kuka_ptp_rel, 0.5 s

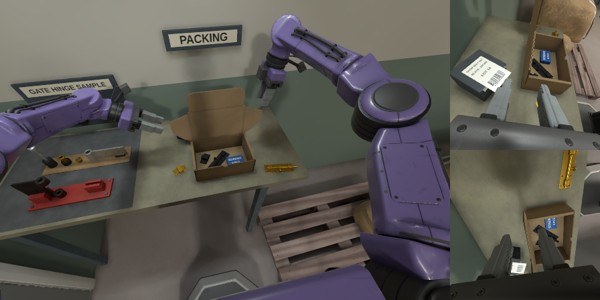R joints 113 26 61 44 -18 -109 -42, 657 -257 245, 0 17 -98, -100 -2 0, 42. L joints 111 23 33 54 41 -80 101, 653 127 188, 1 -83 -56, -100 -2 0, 43. Torso joints 718. Base. Camera 126 -15 630, 63 -12 -77, -19 -98 0

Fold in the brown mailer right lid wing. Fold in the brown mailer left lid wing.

R: PTP_REL {A1 -2.87, A2 1.20, A3 -1.67, A4 4.98, A5 -4.34, A6 8.81, A7 -2.42}
L: PTP_REL {A1 -2.84, A2 -3.84, A3 0.70, A4 0.48, A5 -0.14, A6 5.99, A7 -3.10}
